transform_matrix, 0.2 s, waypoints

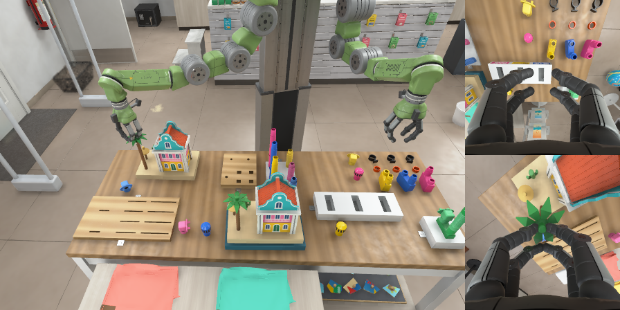R 202 -768 232, 2 0 -100, 70 71 1, 7, tips 19 -12 146, 18 12 146, -18 6 143, -18 -5 143. L 530 202 297, 0 0 -100, 26 96 0, 28, tips 18 22 146, 18 -22 146, -18 -22 147, -18 22 146. Base. Camera 1221 -516 986, -73 12 -68, 20 98 -4
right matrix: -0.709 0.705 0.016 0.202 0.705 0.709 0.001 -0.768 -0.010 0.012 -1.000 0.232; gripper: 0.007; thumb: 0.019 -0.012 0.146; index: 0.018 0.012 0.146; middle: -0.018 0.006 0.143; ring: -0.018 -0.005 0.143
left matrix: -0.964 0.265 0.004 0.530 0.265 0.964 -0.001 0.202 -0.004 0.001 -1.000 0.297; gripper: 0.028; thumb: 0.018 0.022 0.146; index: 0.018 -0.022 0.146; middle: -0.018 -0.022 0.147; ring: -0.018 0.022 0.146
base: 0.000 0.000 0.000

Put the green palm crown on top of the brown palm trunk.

right matrix: -0.709 0.705 0.016 0.201 0.705 0.709 0.001 -0.768 -0.011 0.012 -1.000 0.232; gripper: 0.000; thumb: 0.019 0.004 0.138; index: 0.018 -0.013 0.134; middle: -0.018 -0.009 0.135; ring: -0.018 0.010 0.135
left matrix: -0.964 0.265 0.006 0.529 0.265 0.964 0.000 0.202 -0.005 0.002 -1.000 0.298; middle: -0.018 -0.021 0.146
